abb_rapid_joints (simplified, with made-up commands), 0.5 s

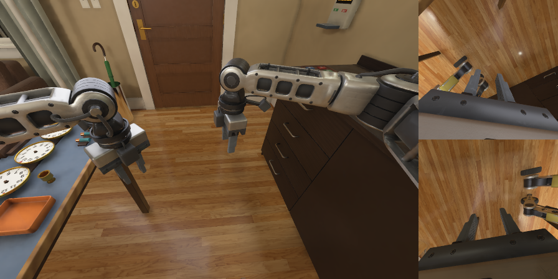R joints 87 35 -87 94 87 -91 -33, 470 -140 98, 0 0 -100, -100 -3 0, 50. L joints 88 40 -89 112 -92 90 111, 400 130 100, 0 0 -100, 64 -77 0, 34. Torso joints 363. Base. Camera 122 -15 442, 73 -13 -67, -18 -98 0
T_ROB_R: MoveAbsJ [86.7,34.8,-87.3,93.9,87.3,-91.2,-32.8], v10, fine, tool0;
T_ROB_R: g_MoveTo 50.4;
T_ROB_L: MoveAbsJ [88.0,40.0,-89.1,111.8,-91.6,90.0,111.5], v10, fine, tool0;
T_ROB_L: g_MoveTo 34.1;
Set_torso [363.0];
Set_base [0.0,0.0,0.0];

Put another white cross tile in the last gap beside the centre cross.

T_ROB_R: MoveAbsJ [86.7,34.9,-87.3,94.1,87.3,-91.2,-32.7], v80, fine, tool0;
T_ROB_L: MoveAbsJ [88.0,39.8,-89.1,111.8,-91.7,90.1,111.7], v50, fine, tool0;
Set_base [25.7,0.2,1.9];
